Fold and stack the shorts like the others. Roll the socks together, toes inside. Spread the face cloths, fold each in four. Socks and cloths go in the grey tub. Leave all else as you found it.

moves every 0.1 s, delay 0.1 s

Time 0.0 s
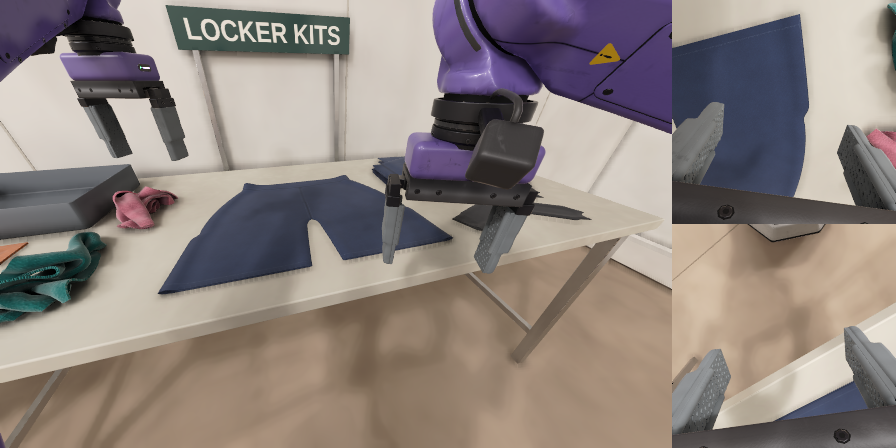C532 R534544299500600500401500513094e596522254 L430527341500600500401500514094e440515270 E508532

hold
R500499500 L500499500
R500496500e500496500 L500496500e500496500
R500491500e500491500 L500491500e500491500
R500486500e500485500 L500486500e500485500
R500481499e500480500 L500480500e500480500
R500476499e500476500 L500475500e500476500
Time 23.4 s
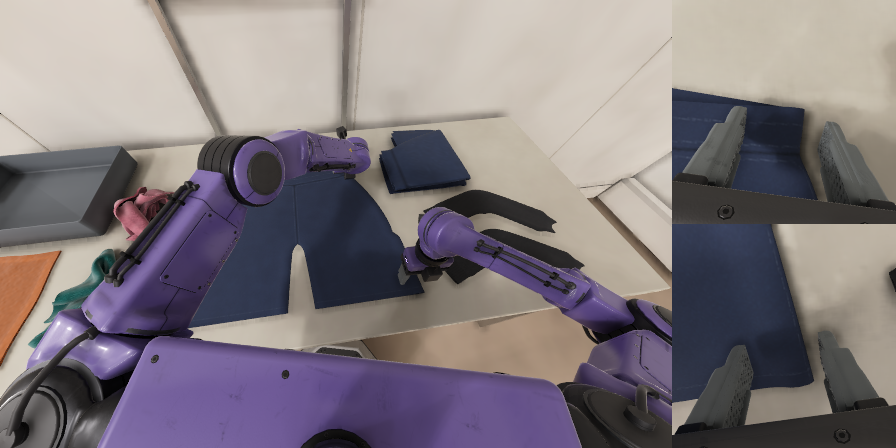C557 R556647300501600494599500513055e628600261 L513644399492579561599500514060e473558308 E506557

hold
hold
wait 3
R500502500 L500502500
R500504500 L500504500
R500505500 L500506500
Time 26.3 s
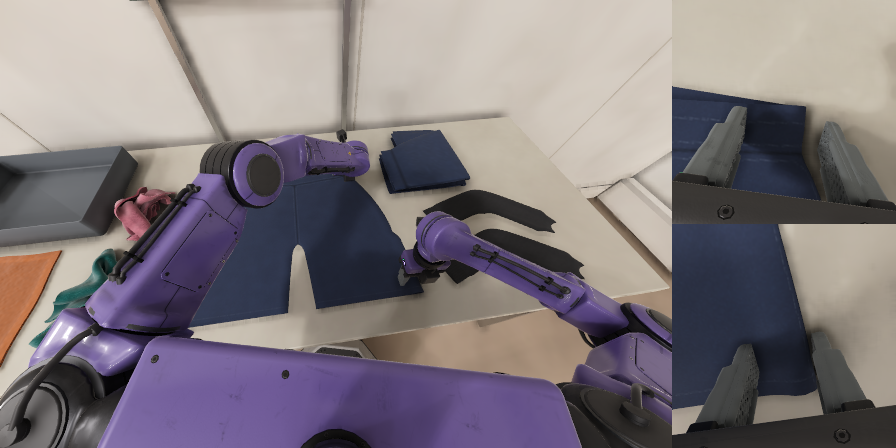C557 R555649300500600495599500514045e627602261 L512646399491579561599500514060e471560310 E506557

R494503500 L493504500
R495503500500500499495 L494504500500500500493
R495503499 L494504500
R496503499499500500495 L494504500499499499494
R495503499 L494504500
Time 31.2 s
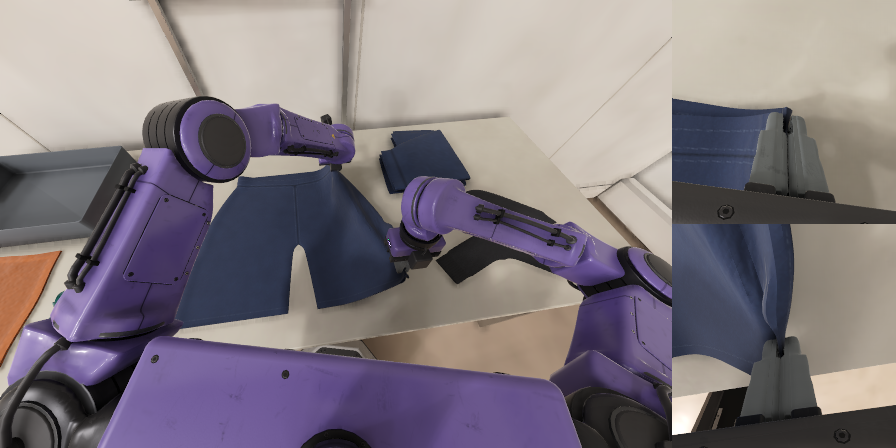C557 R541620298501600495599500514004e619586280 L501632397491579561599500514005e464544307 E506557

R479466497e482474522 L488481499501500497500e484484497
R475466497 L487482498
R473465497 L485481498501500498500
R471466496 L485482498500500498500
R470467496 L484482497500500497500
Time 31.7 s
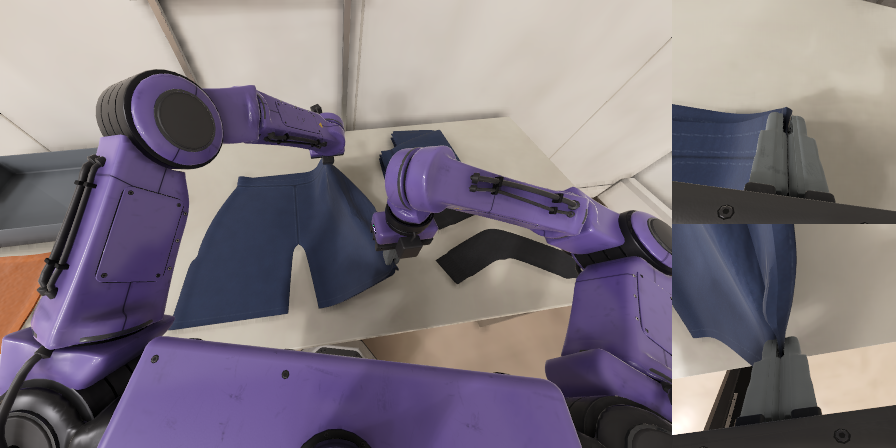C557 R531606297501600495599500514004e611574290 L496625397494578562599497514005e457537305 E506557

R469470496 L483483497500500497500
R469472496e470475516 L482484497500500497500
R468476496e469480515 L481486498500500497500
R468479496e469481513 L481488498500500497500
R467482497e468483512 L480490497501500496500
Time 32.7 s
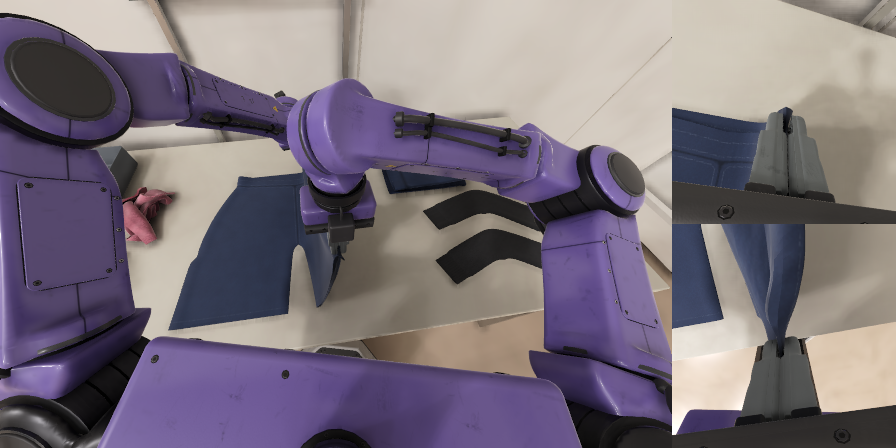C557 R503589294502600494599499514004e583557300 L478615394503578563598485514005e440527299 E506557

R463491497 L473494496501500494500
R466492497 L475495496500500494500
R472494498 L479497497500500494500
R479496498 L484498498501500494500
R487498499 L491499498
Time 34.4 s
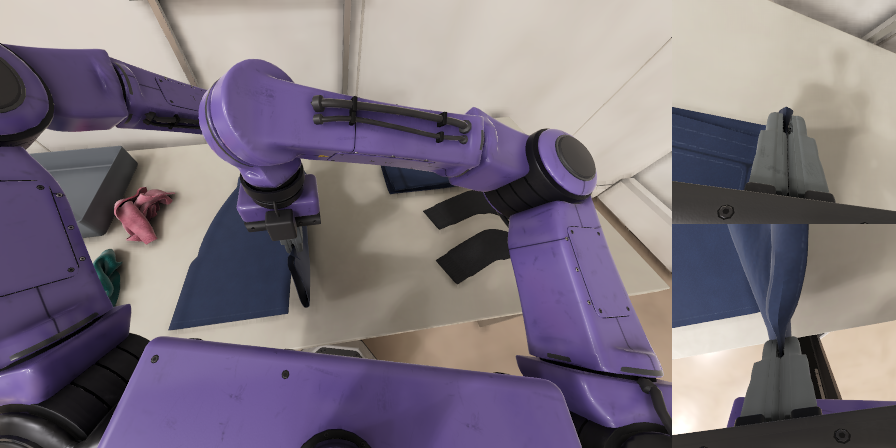C557 R488586293501600494599500514004e569553301 L467613392511576564596475514005e428525295 E506557

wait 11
R497500499 L494501500500500497500
R493501499 L488502499501500495500
R488502499 L480504498501500493500
R485503499500501500500 L476505497501500492500e473506494
R483504499 L473508496501500492500e469509493
R482505499 L471510495501500492500
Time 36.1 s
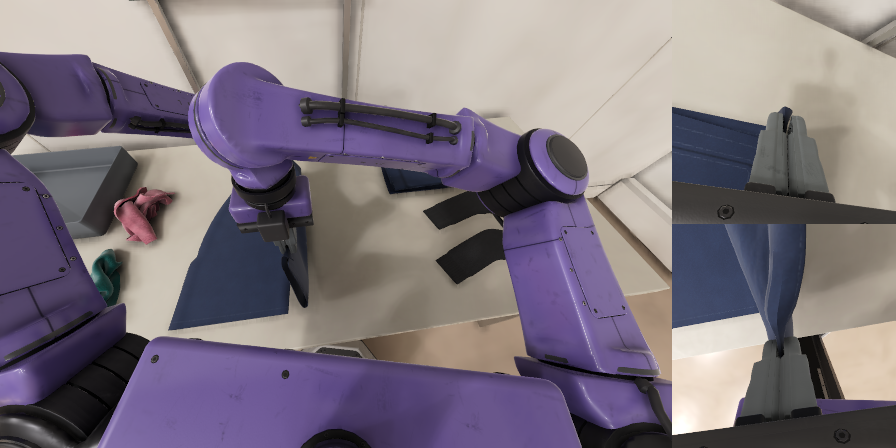C557 R484587293501600494599500513004e564553301 L460615391517574565593466513005e420527293 E506557

R481506500 L470511495501500493500
R481506500 L470512496501500493500
R481506500e481509500 L471513496501500493500
R481506499e482507499 L472514496501501492500
R483507500e483508499 L475515497501501493500
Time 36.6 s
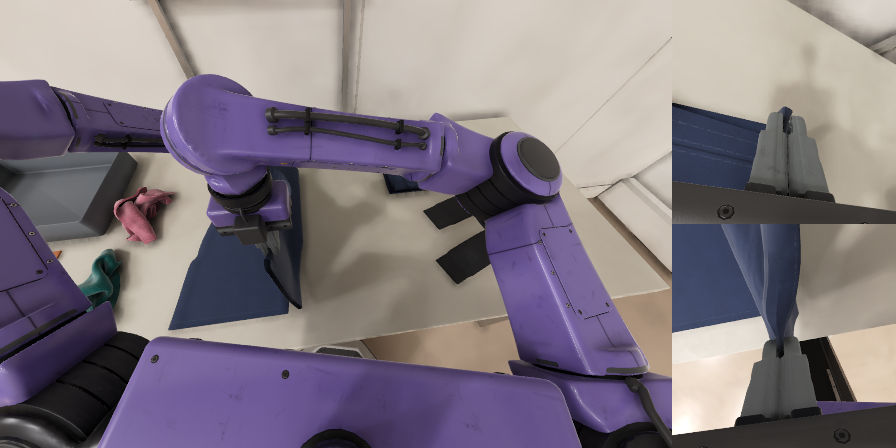C557 R477589293501600494599500513004e557556301 L449619390524572565590458513005e406533290 E506557

R484508501 L477516497501500493500
R484510502 L479519497501500494500
R485511503 L481523497501500494500
R484513504 L481526498501500495500
R484513504 L481529498501500495500
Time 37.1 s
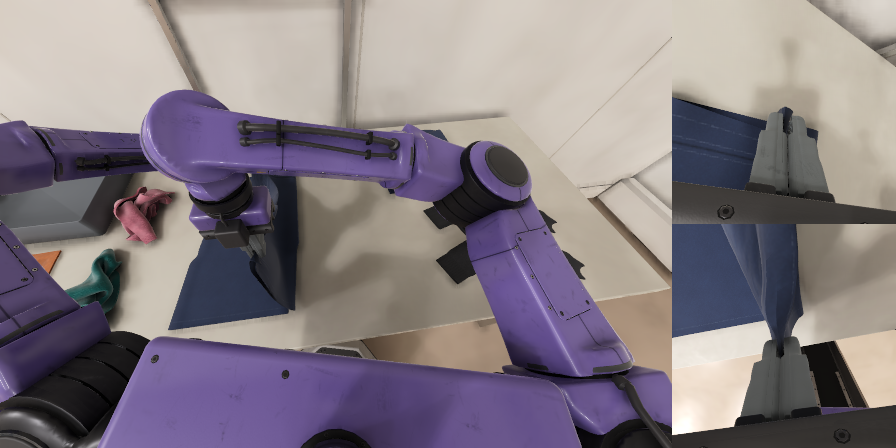C557 R469593293501600494599500513004e550558300 L439628388531568566585449512005e394545287 E506557

R485514505 L482529498501500495500
R487513505 L485528498501500495500
R490511504 L488523498501500495500
R492508503 L491518498501500496500
R496505501 L494511499
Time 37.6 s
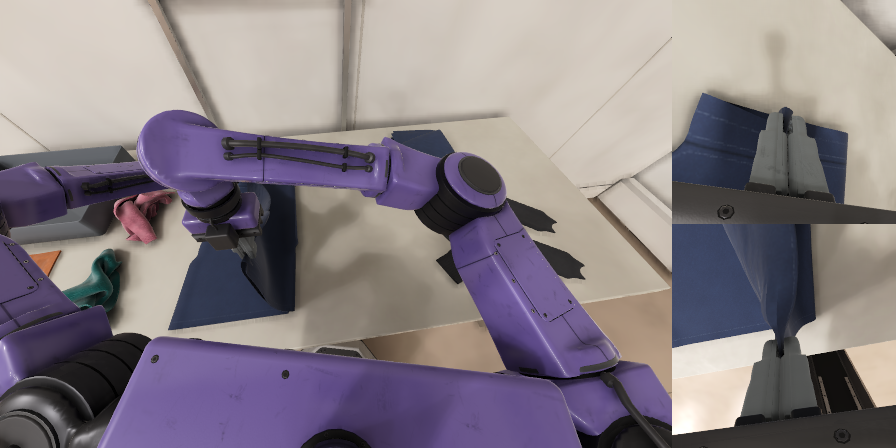C557 R464598295501600494599500513004e546561299 L433638388536566567582444511005e387560284 E506557

R498502501 L497505499
hold
hold
hold
L500500500500500499500
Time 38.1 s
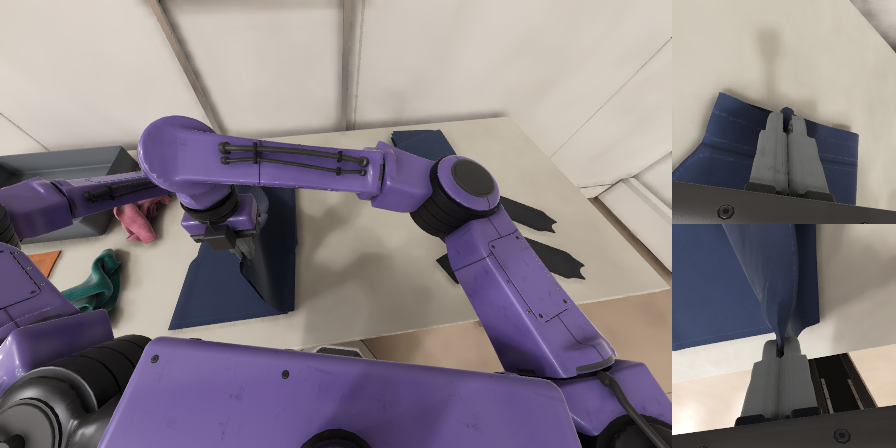C557 R463599296501600494599500513004e545562299 L432640388536565567581443511005e386562283 E506557

hold
hold
hold
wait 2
L500500500500499500510
L500500500500500500504
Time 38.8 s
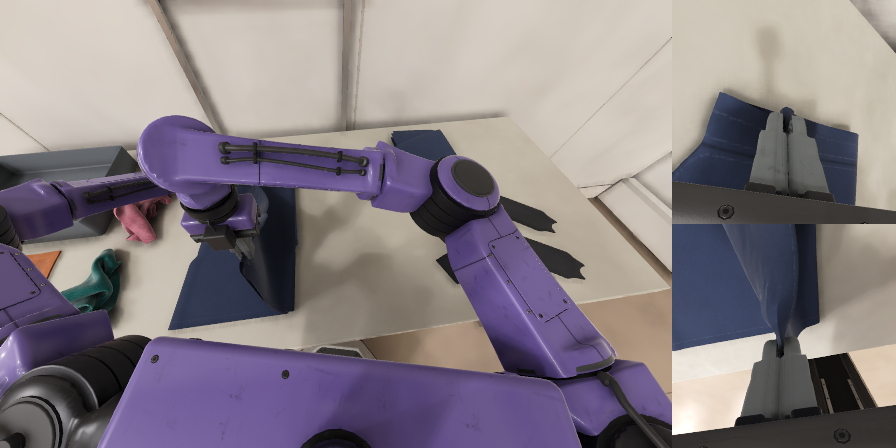C557 R464599296501600494599500513004e545562299 L432640388537565567581442511005e386563283 E506557

hold
L499500499500500500507
L499499499500500500515
L498499499
L498499500500500500508
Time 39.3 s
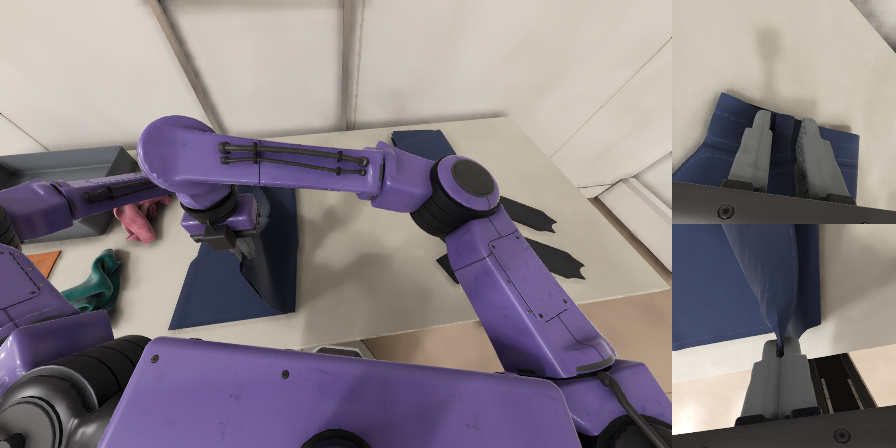C557 R464599296501600494599500513004e545562299 L432640387537565567581442511023e385563283 E506557

L497499500
L495498499
L492498498
L488496496500500500503
L482494494
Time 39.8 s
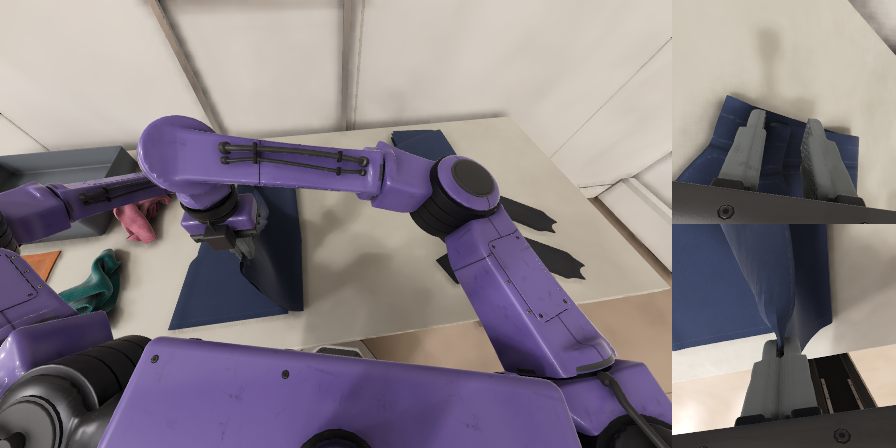C557 R464599296501600494599500513004e545562299 L430640387537565567581442511034e384564281 E506557

L478491492
L474489491
L475487491499500502503
L476484490497501505500
L478479490495502508503
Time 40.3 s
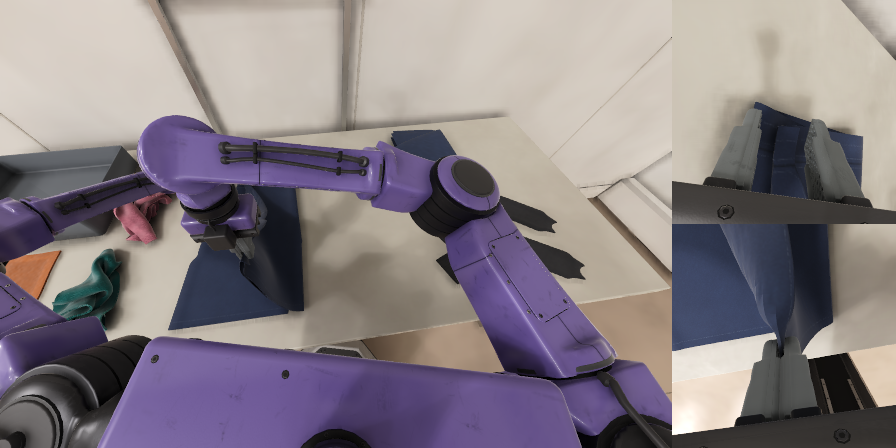C557 R464599296501600494599500513004e545562299 L420636384536565567581443512037e379567272 E506557

L479472489493502510500
L479465488492502511500
L479460486492502512500
L479456486492503513505
L480454486492503513500
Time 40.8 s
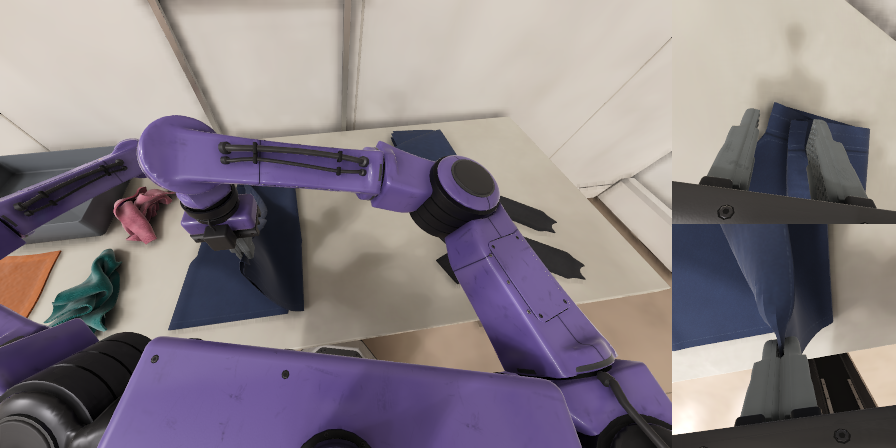C557 R464599296501600494599500513004e545562299 L411623379528576559589456514045e377565266 E506557

L482455487491503513500
L484457487491502512500
L486462489491503512505
L489468491491503513500
L493477494493502511500
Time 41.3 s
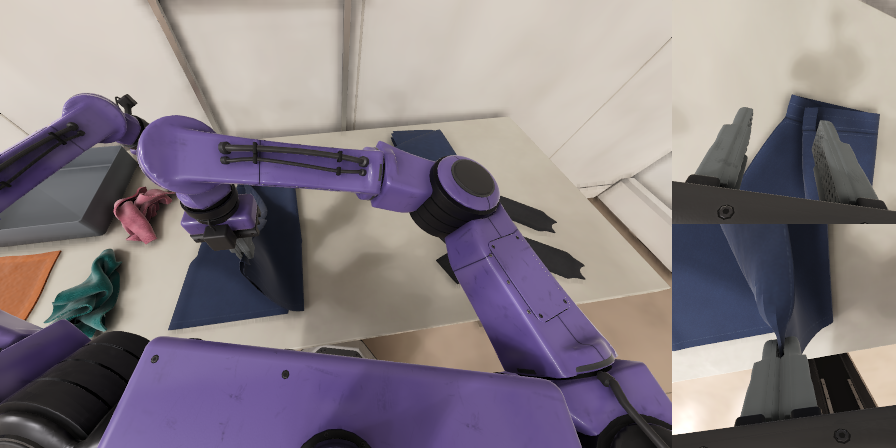C557 R464599296501600494599500513004e545562299 L404606374516586549596474514050e377561265 E506557

hold
hold
L500498500499500501500
hold
hold
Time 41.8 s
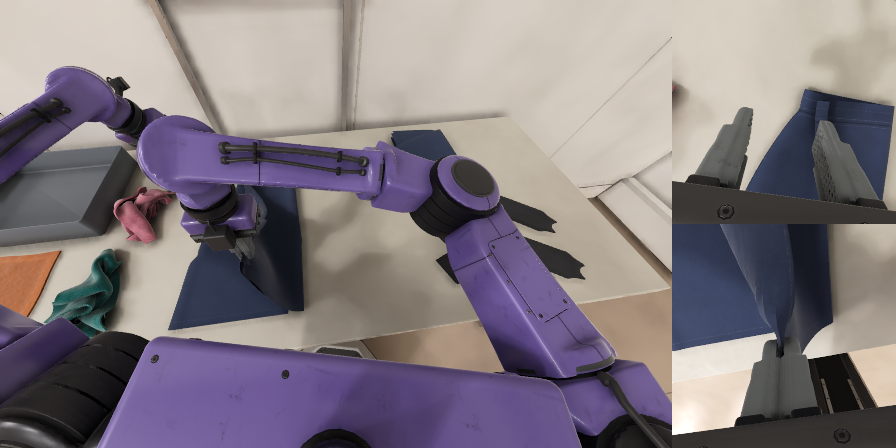C557 R464599296501600494599500513004e545562299 L403601373510589544597482514050e378558267 E506557

L500500499
R501500500
L499500499 B500500502
R501500500 L498500499 B500500503
L497500498 B500500504
R502500500 L497500497 B500500505
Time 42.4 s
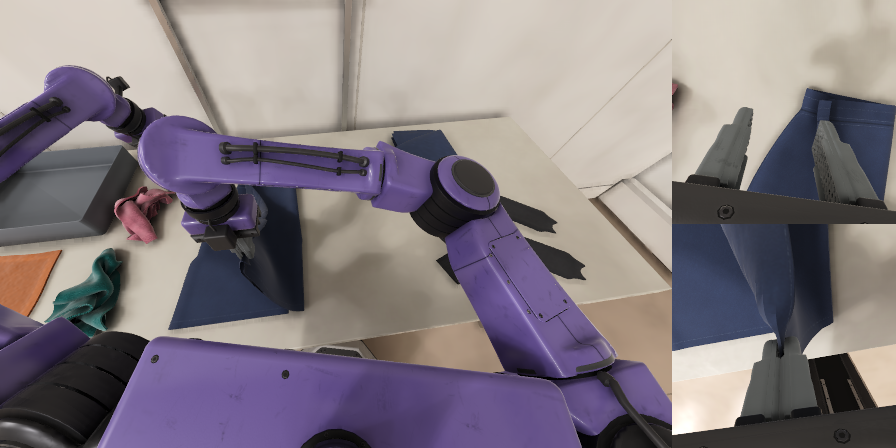C557 R464599296501600494599500513004e545562299 L402601372510589544598483514050e378558266 E506557

R503499501500501500500e501502501 L497499497500499500500 B500500506
R503499501e501502501 L497499497 B500500508
R504499502500502500500e502502501 L497499498 B500500508
R504500502 L497500498 B500500509
R505500502500502500500 L497500498 B500500510
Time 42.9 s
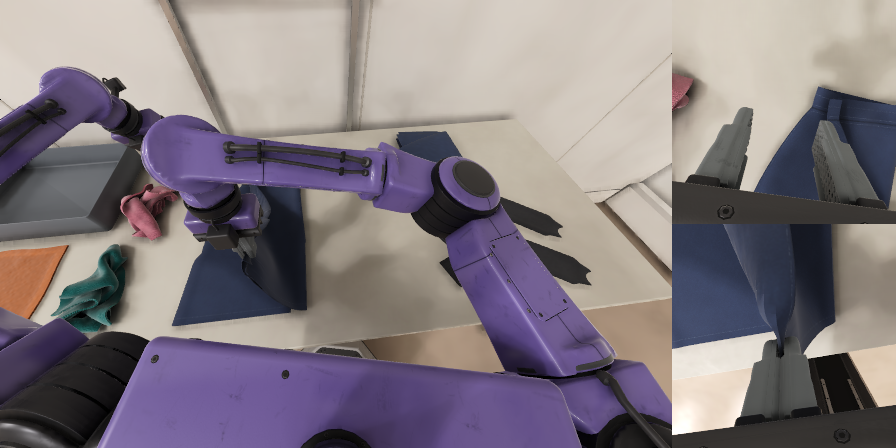C557 R465599296501600494599500512004e546563300 L401601371509589544597483514050e377559265 E506557

R506500503500502500500 L497500498500499500500 B500500512
R507500502500502500500 L497500497 B500500513
R507500503500502500500 L497500497 B500500513
R508499503500503500500 L497500497 B500500514
R509499504500503500500 L498499498 B500500515
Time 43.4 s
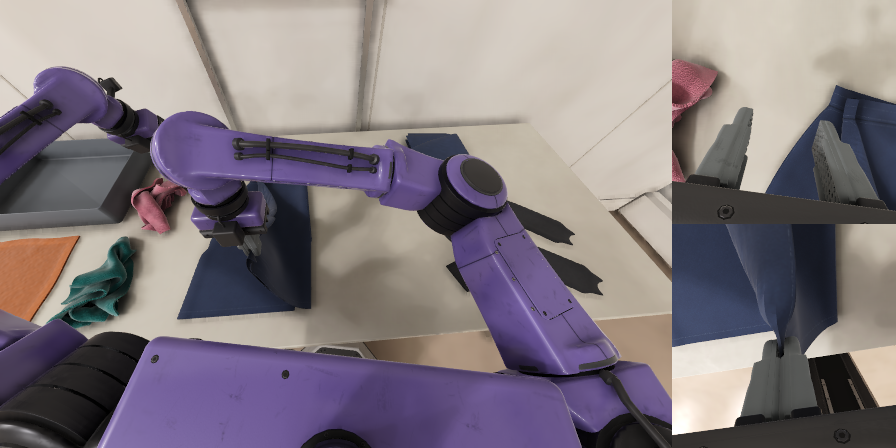C557 R467599297501600494600500509004e549562301 L400601370509589544597482515050e377560264 E506557

R510499504500504500500 L498499498500499500500 B500500516
R510500504 L497499498 B500500517
R511500505500504500500 L497500498 B500500518
R511500504500504500500 L497500498 B500500519
R512499505500505500500 L497500498 B500500519
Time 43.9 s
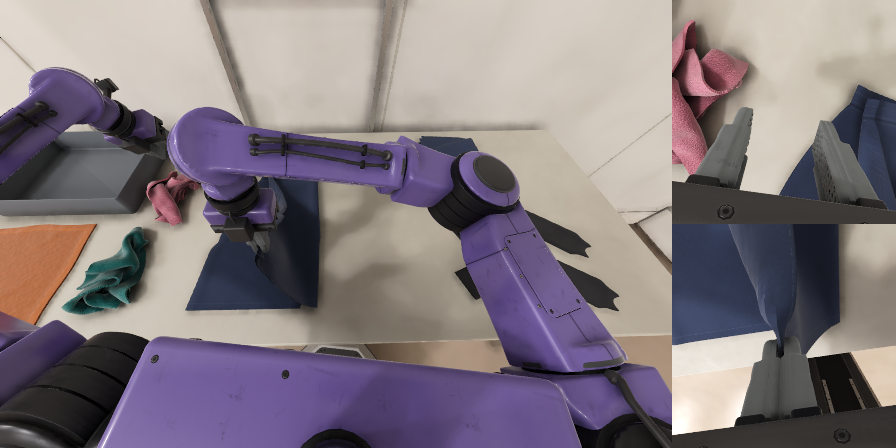C557 R471599299500600494600500504004e553562302 L398601370509589544597482516050e376561263 E506557

R513499504500504500500 L498500498 B500500520
R514499505500504500500 L498500498500499500500 B500500521
R514500504500504499500e513501502 L498500498 B500500522
R515500505500505499500 L498500497 B500500522
R515500504500505499500 L498500498 B500500523
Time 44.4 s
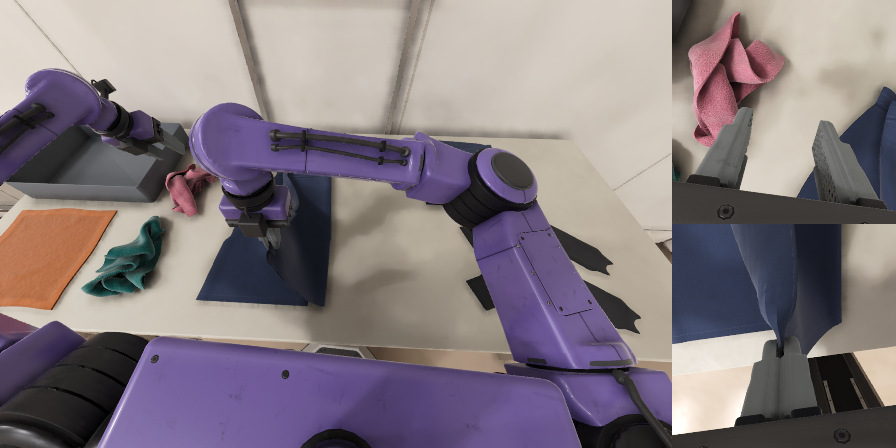C557 R476599301500600495600500497004e558561303 L397601369509589544597482517050e376562262 E506557

R516500505500506500500 L498500498 B500500523
R516500504500506500500 B500500524
R517500504500506500500 L499499498 B500500524
R517499504500506500500 L499499498500499500500 B500500525
R518499504500506500500 L498499498 B500500525
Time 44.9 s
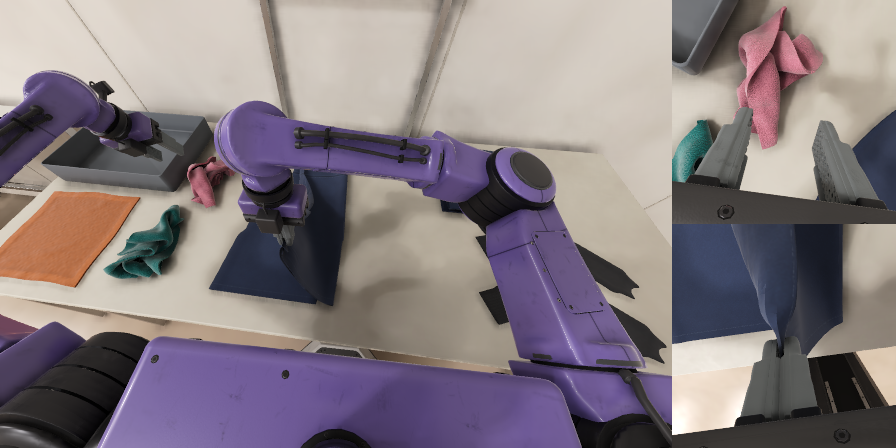C557 R483599303500600495599500489004e565561303 L397601368508589544597482517050e375563261 E506557

R518499504500506500500e518501500 B500500526
R519500503500506500500 L498500499 B500500526
R519500503500506500500 B500500527
R519500503500506499500 L499500499 B500500527
R519500502499506499500 B500500527
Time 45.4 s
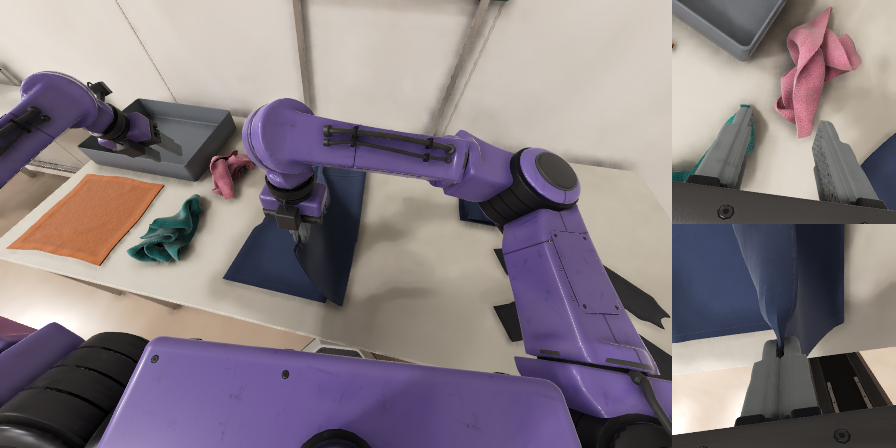C557 R490599305499600495598500480004e573561303 L396602368508589544597482518050e375563260 E506557

R520499502499506500500 B500500526
R521499502500506500500 B500500527
R521499502500507500500e520502497 B500500527
R520500501500507500500e520500496 L500499499 B500500527
R520500500500507500500e518501496 B500500527
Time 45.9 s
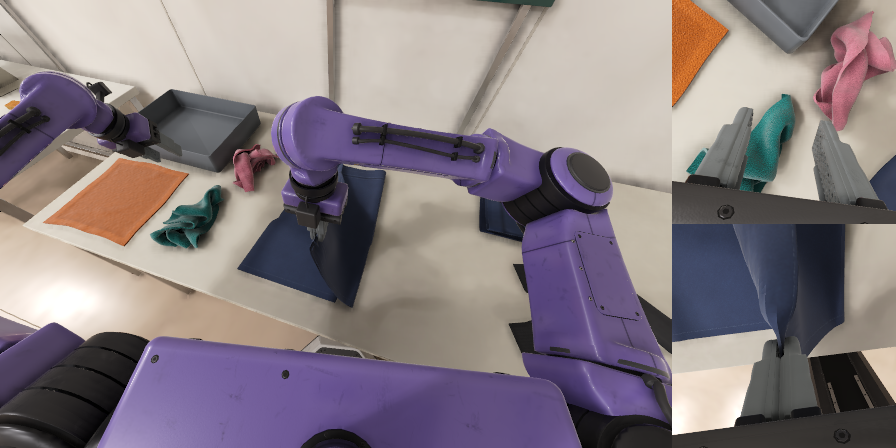C557 R499599306498600495596500471004e582561302 L396602368508589544597482518050e375563260 E506557

R520500500500506500500 B500500527
R520499500500506499500 L500500500 B500500527
R520499500500506500500 B500500526
R520500499500507500500 L501500501 B500500526
R520500499500507500500 B500500526
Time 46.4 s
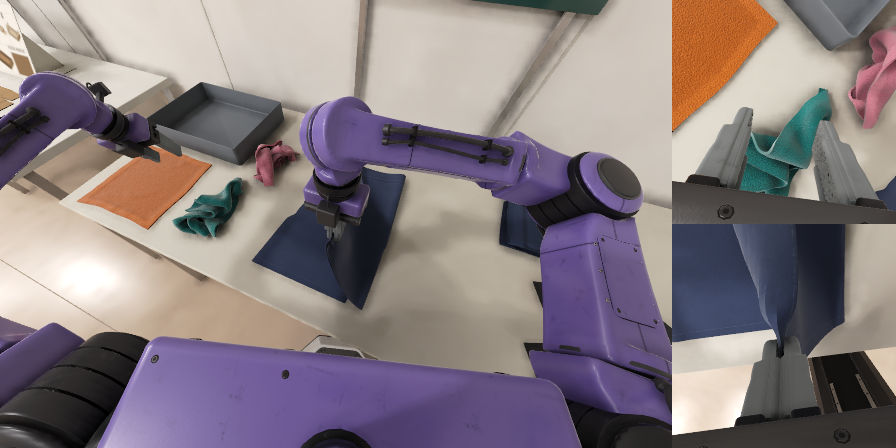C557 R507599306498600495593500463004e590560300 L396602368508589544597482518050e375564260 E506557

R520500498499507500500 B500500526
R520499498499506499500 B500500525
R519499498500506499500e519500492 L501500500 B500500525
R519500497500506499500e519502492 B500500525
R519500497500506500500 L502500500 B500500524
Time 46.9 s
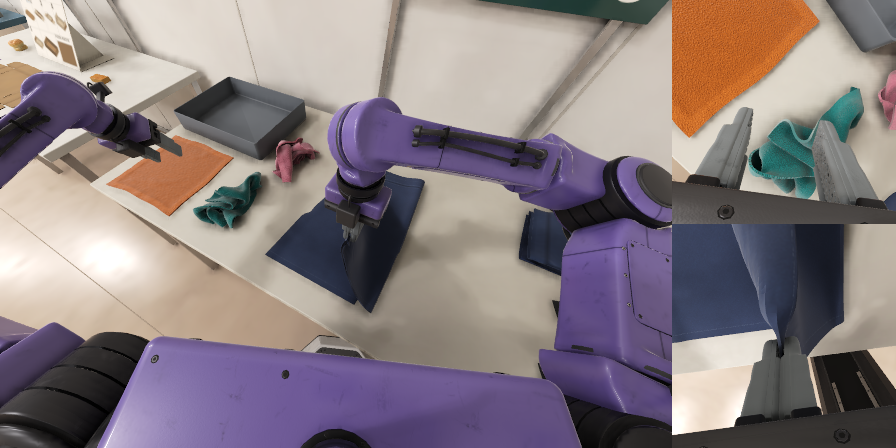C557 R515599305498600495589500454004e598560297 L396602368508589544597482518050e375563261 E506557

R519500497500506500500 L502499501 B500500523
R518499497500506500500 L502499501 B500500523
R518499496500506500500 L502499501 B500500523
R517500496499506500500 L502500501500501500500 B500500522
R516500496499505500500 L502500501 B500500521
